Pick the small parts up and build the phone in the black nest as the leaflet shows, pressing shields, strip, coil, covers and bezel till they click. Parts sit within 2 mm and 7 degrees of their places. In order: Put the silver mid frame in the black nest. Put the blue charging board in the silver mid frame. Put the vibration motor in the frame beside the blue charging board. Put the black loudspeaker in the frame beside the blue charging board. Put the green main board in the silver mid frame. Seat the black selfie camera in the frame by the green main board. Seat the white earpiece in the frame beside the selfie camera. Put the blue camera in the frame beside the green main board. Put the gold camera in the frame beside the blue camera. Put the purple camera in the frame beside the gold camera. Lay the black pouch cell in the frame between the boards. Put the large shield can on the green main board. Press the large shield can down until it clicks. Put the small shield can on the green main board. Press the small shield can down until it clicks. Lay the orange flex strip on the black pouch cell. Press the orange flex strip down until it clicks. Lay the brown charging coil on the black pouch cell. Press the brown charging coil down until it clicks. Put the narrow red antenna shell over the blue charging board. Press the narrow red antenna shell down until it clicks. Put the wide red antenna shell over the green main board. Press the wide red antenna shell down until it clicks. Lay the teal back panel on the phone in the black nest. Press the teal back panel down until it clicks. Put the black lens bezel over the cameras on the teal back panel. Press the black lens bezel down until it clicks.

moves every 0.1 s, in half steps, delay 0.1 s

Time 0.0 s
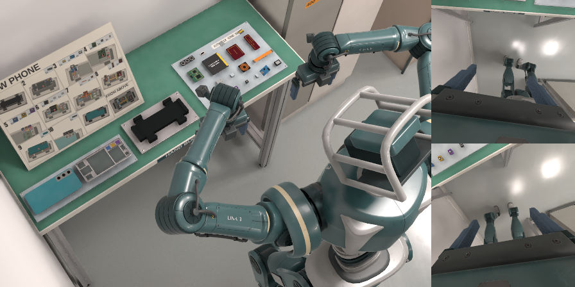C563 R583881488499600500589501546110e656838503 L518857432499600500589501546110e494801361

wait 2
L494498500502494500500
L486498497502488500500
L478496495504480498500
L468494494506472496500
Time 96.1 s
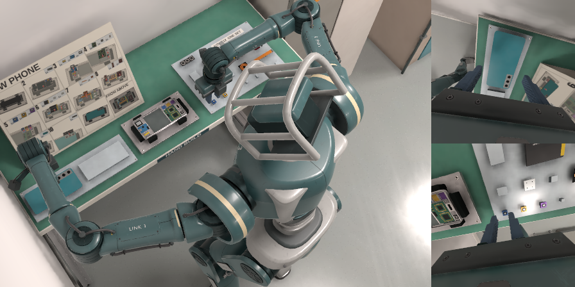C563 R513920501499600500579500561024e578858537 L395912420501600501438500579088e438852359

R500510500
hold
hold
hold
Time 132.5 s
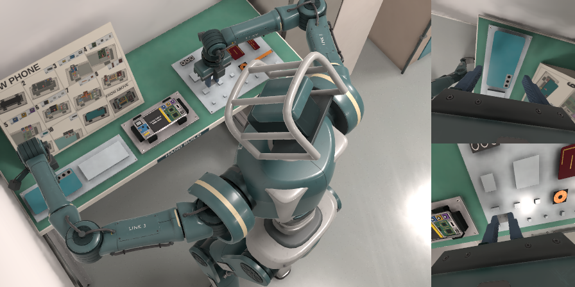C563 R509916512500600500579500561021e581856538 L395912420500600501438500579088e438851359

R427498431
R427500429
R431502431
R436506438
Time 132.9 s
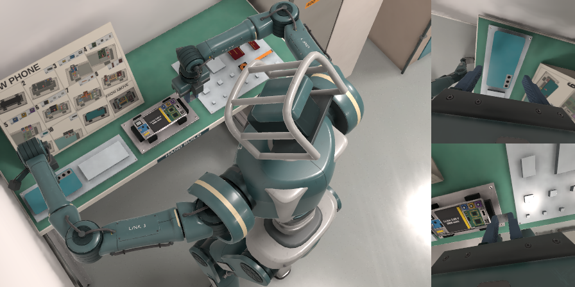C563 R493916496501600500579500561021e561856532 L395912420500600500438500579088e438851359

R447510448
R466518468
R483522483
R494518494
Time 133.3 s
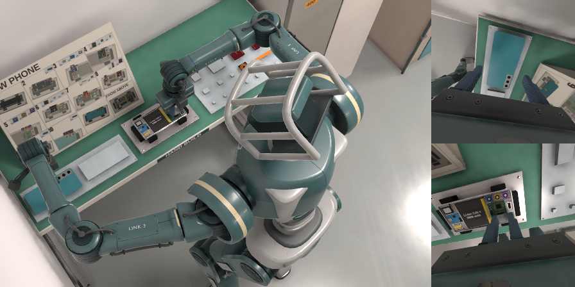C563 R483919487500600500579500561021e548858524 L395912420500600501438500579088e438851359

R498508498
hold
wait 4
R500502500
R500504500
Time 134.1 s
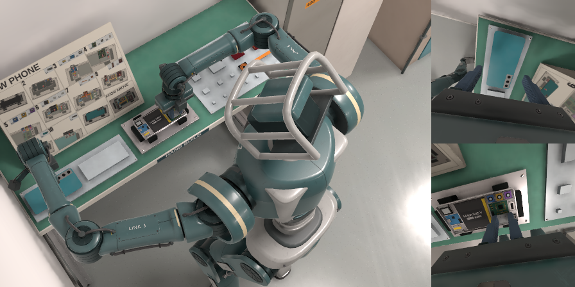C563 R483921486500600500579500561021e547860524 L395912420500600501438500579088e438851359

R500504500500502500500
hold
hold
R500500500500500500510
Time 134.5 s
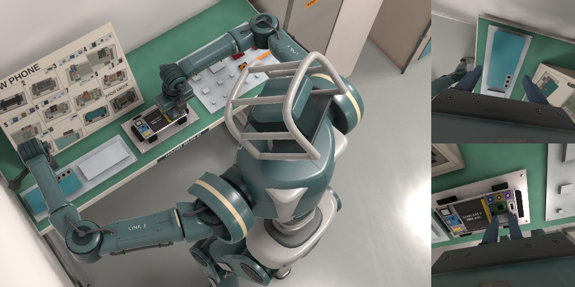C563 R483921486500600500580500560021e547860524 L395912420501600501438500579088e438851359

R500500500500500500505
hold
hold
hold
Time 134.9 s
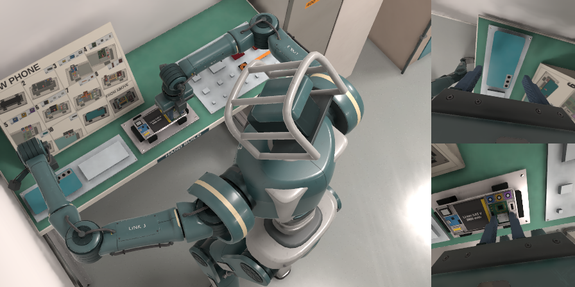C563 R483921486500600500580500560026e547860524 L395912420500600501438500579088e438851359

R500498500
R500494500
R500490500
R500490500
R500494500
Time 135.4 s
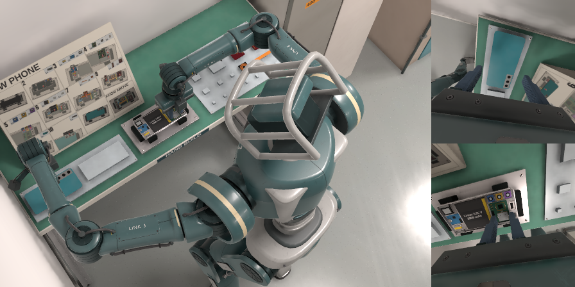C563 R483920486500600500580500560026e547859524 L395912420500600501438500579088e438851359

hold
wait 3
R500502500500498500474
R500506500
R500508500
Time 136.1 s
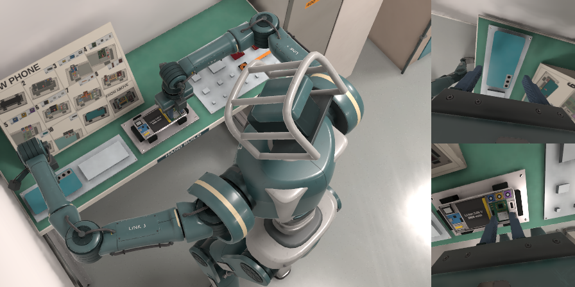C563 R483919486500600500579500561022e547859524 L395912420500600501438500579088e438851359

R500506500
R500506500
R500506500
R500506500
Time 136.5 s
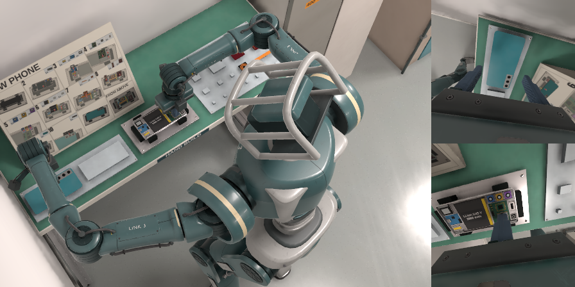C563 R483921486500600500579500561000e547860524 L395912420500600501438500579088e438851359

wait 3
R500502500
hold
hold
R500506500
R500510500
R500514500
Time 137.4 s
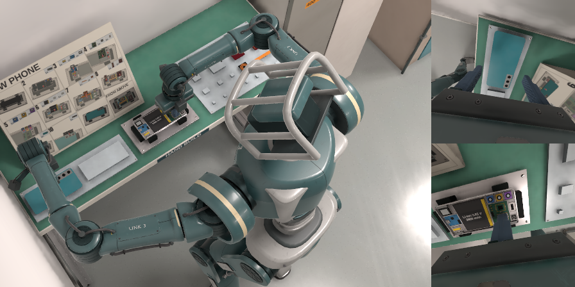C563 R483922486500600500579500561000e547860524 L395912420500600501438500579088e438851359

R500518500
R500520500
R502522500
R502522500
hold
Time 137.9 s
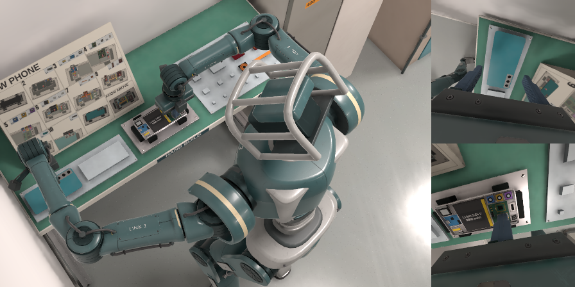C563 R483922486499600500579501561000e547860523 L395912420500600501438500579088e438851359

R502516500
R502510500
R502506500
R502502500
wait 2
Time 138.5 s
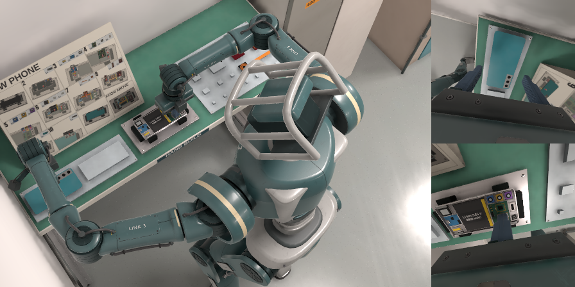C563 R483922486500600500579500561000e547860524 L395912420501600501438500579088e438851359

hold
R502490502
R503478508500500500530
R512472529500498500500
R526476556500496500500
R537484577500494500500 L500500500
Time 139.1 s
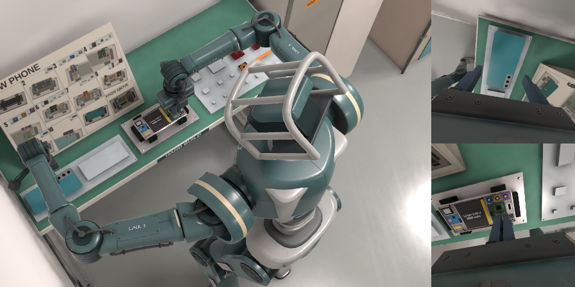C563 R484918489500600500579500561007e549858525 L395912420501600501438500579088e438851359

R542494589500494498500
R544498591500494498500
R546500591500492500500
R546500591500492500500
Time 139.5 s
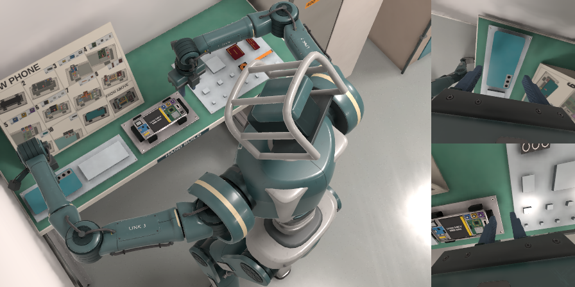C563 R493916507500600500576500565030e563856533 L395912420501600501438500579088e438851359

R544502591500492500500
R542500591500492500500
R544500591500494498500
R544500591502494498500
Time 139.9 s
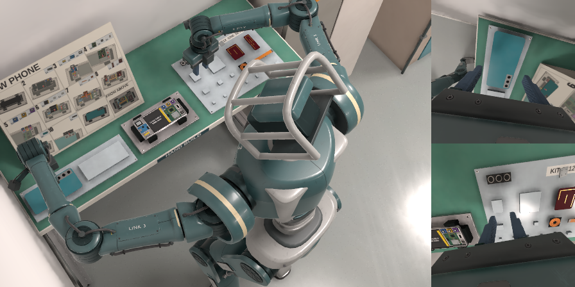C563 R502916528500600499572501570030e577855537 L395912420501600501438500579088e438851359

R544502591502492500500
R544504591500492500500
R542508587500494500500
R535522573500494500500
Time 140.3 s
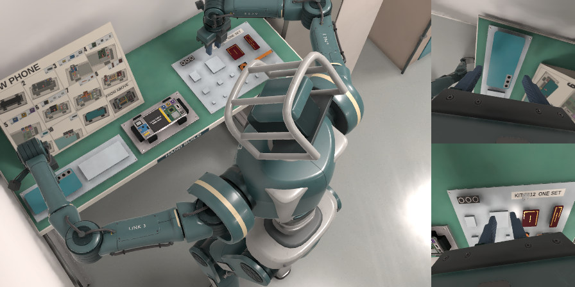C563 R512916548500600500568500574030e586855538 L395912420501600501438500579088e438851359

R528534556
R516538529
R505534508502498500500
R502522500
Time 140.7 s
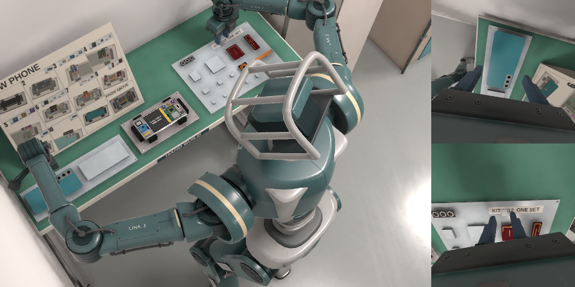C563 R518922560500600499566501575030e589857538 L395912420500600501438500579088e438851359

R500508500
hold
hold
hold
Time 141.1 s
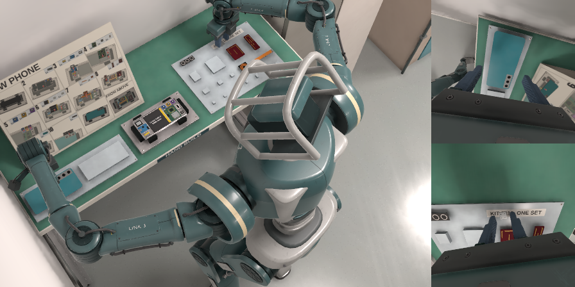C563 R518925560500600500565500576030e589858538 L395912420500600501438500579088e438851359

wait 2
R500488500
R500476500500502500500
R498476502500512500500
R498484502500524500500
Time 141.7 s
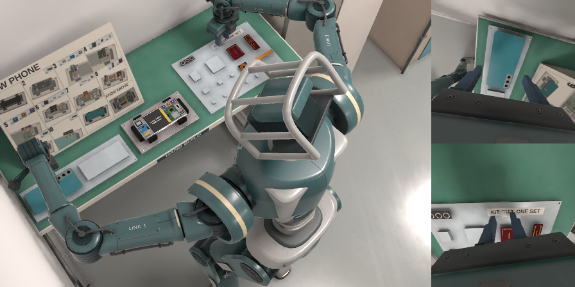C563 R518923560500600500565500576030e589857538 L395912420501600501438500579088e438851359

R500490500500532500500
R502490500500536500500
R500488500500536500500
R500490500500536500500e498486502
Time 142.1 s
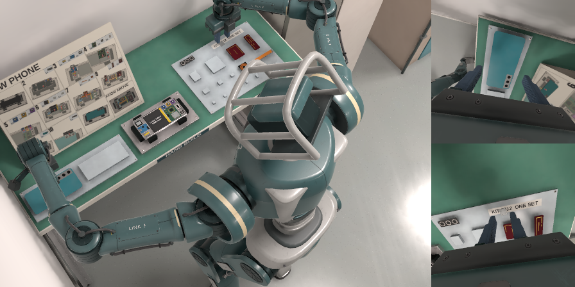C563 R518920560500600500581500559030e589856538 L395912420501600501438500579088e438851359

R500490500500536500500e498486502
R500490500502536500500e502496500
R500490500502536500500
R500492500500536500500
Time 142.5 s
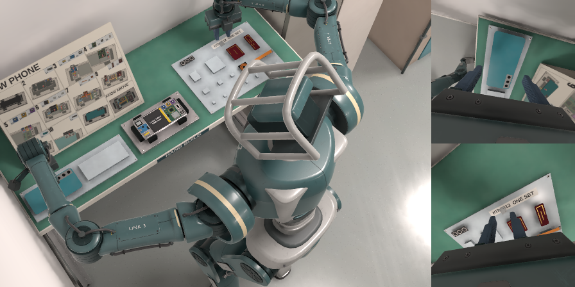C563 R518917560500600500594500535030e589854538 L395912420500600501438500579088e438851359

R500496500500536500500
R500502500500536500500
R500506500500534500500
R500508500500536500500
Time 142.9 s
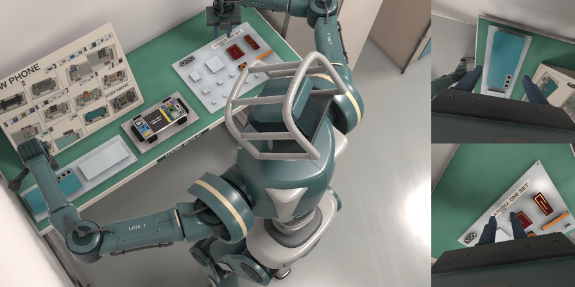C563 R518916560500600500600500508030e589855538 L395912420500600501438500579088e438851359

R500510500500536500500
R500510500500536500500
R500510500500534500500
R500510500502534500500
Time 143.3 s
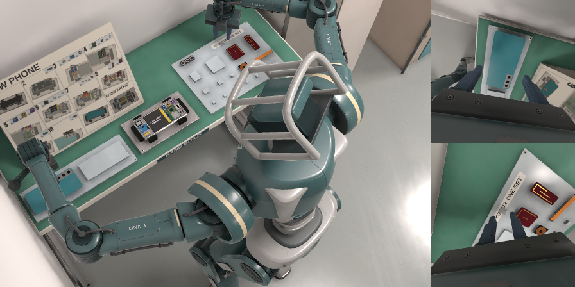C563 R518918561500600500598500480030e589856538 L395912420501600501438500579088e438851359

R500510500502536500500
R500510500500536500500
R500510502500536500500
R500512500500536500500
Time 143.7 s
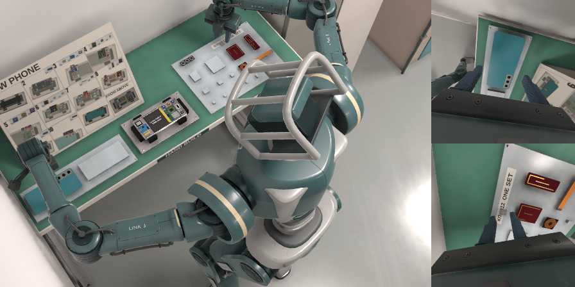C563 R518921560500600500589500454030e589857538 L395912420500600501438500579088e438851359

R500510500500532500500
R500510500500526500500
R500512500502518500500
R500514500502510500500
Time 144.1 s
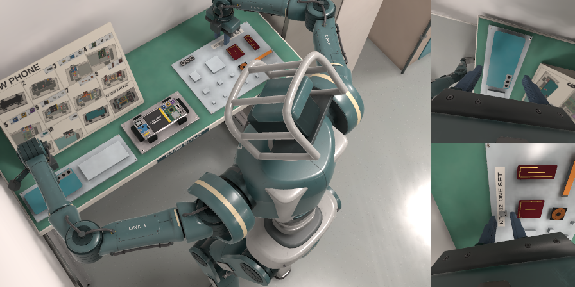C563 R518923561500600500575500434030e588858538 L395912420500600501438500579088e438851359

R500512500500504500500
R500508500
hold
hold
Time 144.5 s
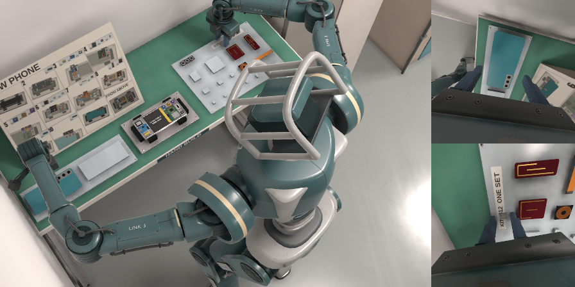C563 R518925561500600500572500430030e588859538 L395912420500600501438500579088e438851359

hold
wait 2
R500504500500502500496
R500508500
R500510498
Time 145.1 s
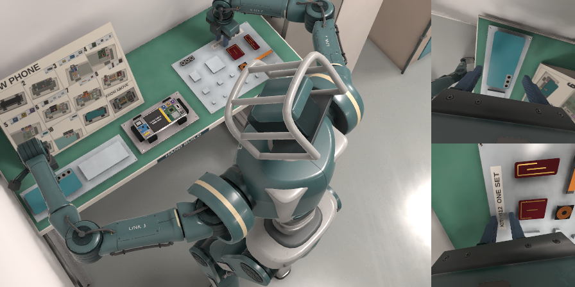C563 R518926561500600500571500430026e588859538 L395912420500600501438500579088e438851359

R500510498
hold
R500504500
hold
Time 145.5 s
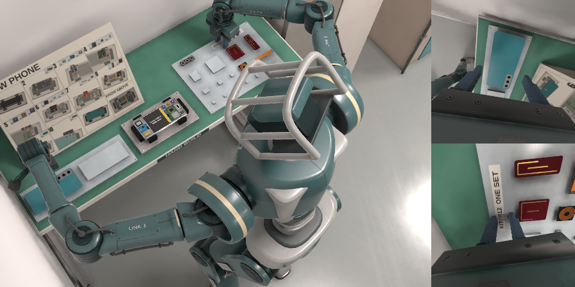C563 R518928560500600500571500430026e588860538 L395912420500600501438500579088e438851359

hold
R500500502500500500488
hold
R500500500
hold
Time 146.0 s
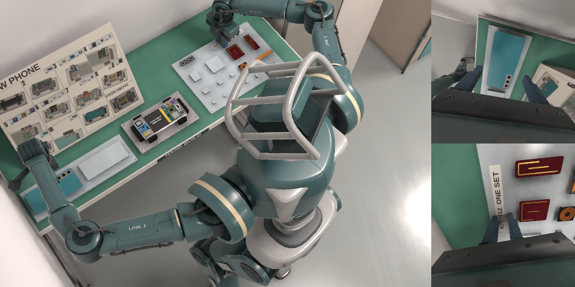C563 R518928561500600500571500430017e588860538 L395912420500600501438500579088e438851359

hold
R500500500500500500496
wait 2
R500486500
R498470498500496500500
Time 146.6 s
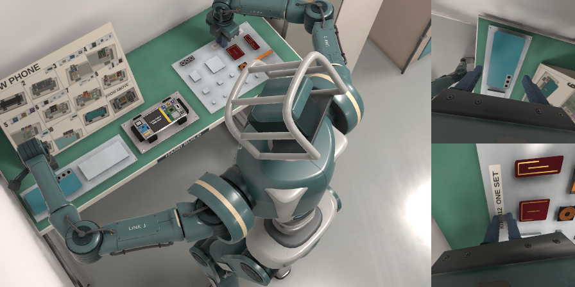C563 R518928560500600500571500430017e588860538 L395912420500600501438500579088e438851359

R491452485500486500500
R480446469500474500500
R471460450498466500500
R464478435498464500500e476484500
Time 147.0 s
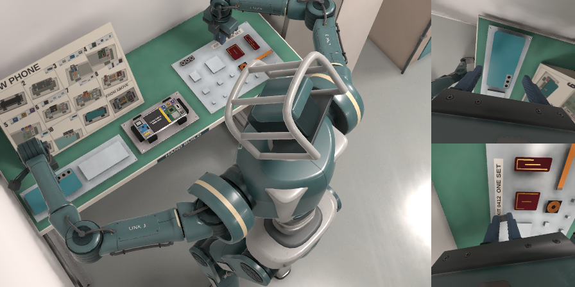C563 R515917556500600501581500441017e588856538 L395912420500600501438500579088e438851359

R460492433500464500500e474492498
R462498433500462500500e470502496
R464500435498462500500e468502496
R464500437498462500500
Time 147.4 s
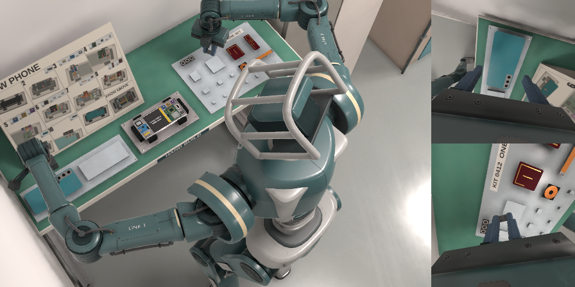C563 R507916541500600500594500466017e582855538 L395912420500600501438500579088e438851359

R464500437500462500500
R466500440500464500500
R466500440498462500500
R466500442498462500500
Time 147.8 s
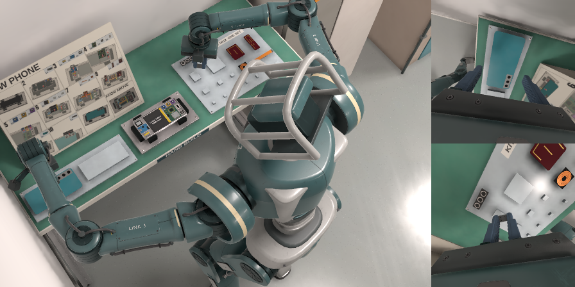C563 R500916527500600500600500494017e574855536 L395912420500600501438500579088e438851359

R466500440500462502500
R466500438500464502500
R464500435500462500500
R462500435500462500500
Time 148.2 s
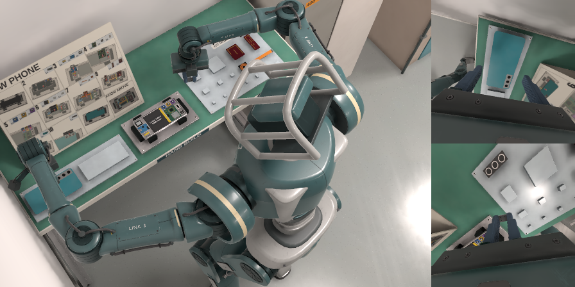C563 R492916514500600500597500523017e565856534 L395912420500600500438500579088e438851359

R460500433498462500500
R463502431498464500500
R464506435500468500500
R466510442500470500500
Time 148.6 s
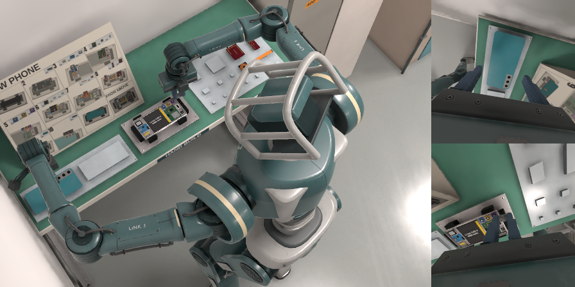C563 R484916499500600500587500549017e554856528 L395912420500600500438500579088e438851359

R477518458500480502500
R488524477500488502500
R495518490
hold
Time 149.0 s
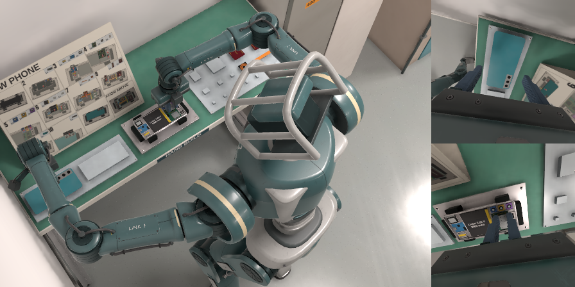C563 R479920491500600500579500561017e547859523 L395912420500600500438500579088e438851359

hold
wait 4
R500502502
R500504502
R500506500
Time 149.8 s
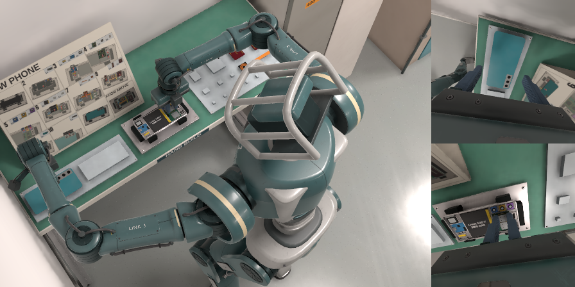C563 R479921491500600500579500561017e547859523 L395912420500600501438500579088e438851359

hold
hold
R500500500500500500510
R500500500500500500505
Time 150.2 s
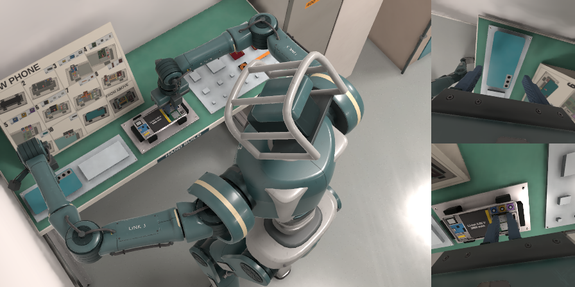C563 R479921491500600500579500561017e547859523 L395912420500600501438500579088e438851359

hold
hold
hold
R500496500
R500492500
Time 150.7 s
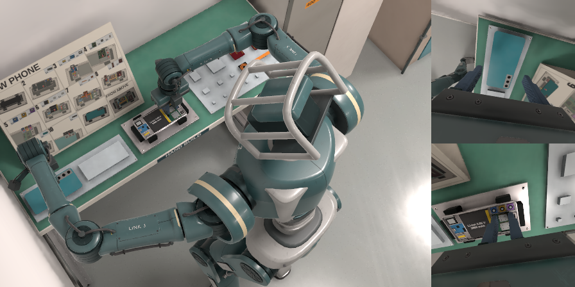C563 R479921491500600500579500561022e547859523 L395912420500600501438500579088e438851359

R500490500
R500492500
R500494500
hold
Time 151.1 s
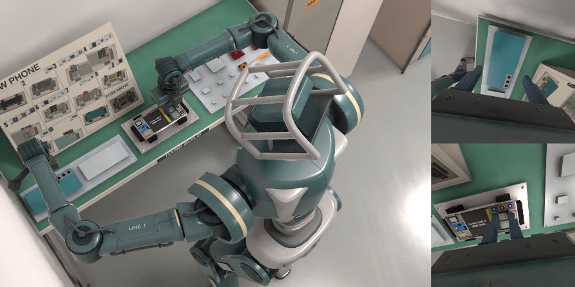C563 R479920491500600500579500561022e547859523 L395912420500600501438500579088e438851359

hold
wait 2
R500504500500500500478
R500506500
R500506500
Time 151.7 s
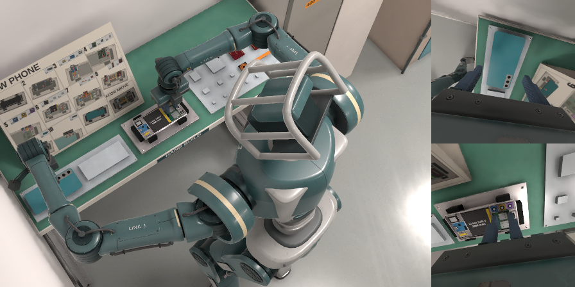C563 R479920491500600500579500561017e547858523 L395912420500600501438500579088e438851359

R500504500
R500506500
R500506500
R500506500
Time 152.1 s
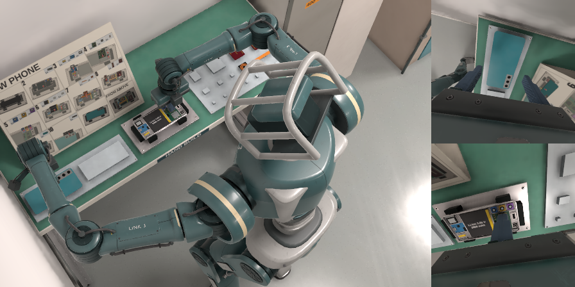C563 R479921491500600500579500561000e547859523 L395912420500600501438500579088e438851359

hold
R500502500
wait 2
R500506500
R500510500
R500514500
R502518500
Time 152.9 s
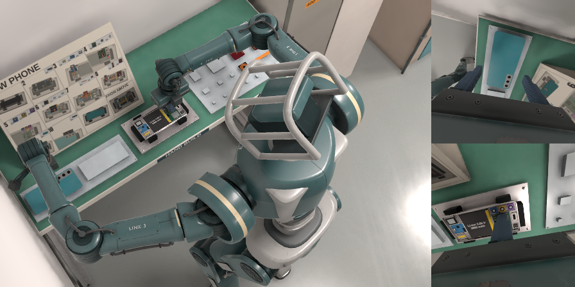C563 R479922491499600500579501561000e547859523 L395912420500600501438500579088e438851359

R502520500500498498500
R502522500
R502524500500500498500
R502522500
R502518500
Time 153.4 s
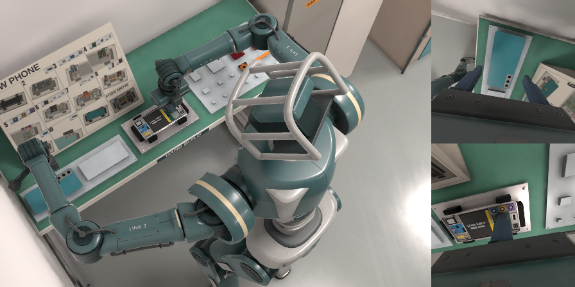C563 R479922491499600500579500561000e546860523 L395912420500600501438500579088e438851359

R502512500
R502506500
R502504500
R500502500
